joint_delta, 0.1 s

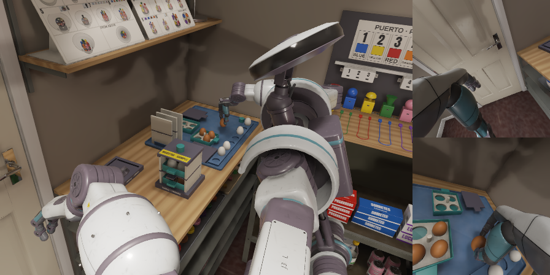R joints -41 64 55 115 41 -66 66, 433 -747 106, 0 -1 -100, 59 -81 1, 18, tips 22 32 153, 23 86 155, 9 55 79. L joints 84 94 -54 133 70 -65 45, 547 417 305, 1 0 -100, -100 -1 -1, 119, tips 22 14 152, 30 -130 154, 6 -130 154. Torso joints 472. Base. Camera 99 837 931, 23 -83 -51, -95 -29 5

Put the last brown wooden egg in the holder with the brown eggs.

R521557460517490470572485t501510498i501490498m500500500 L500501500500501501500500 B500500500
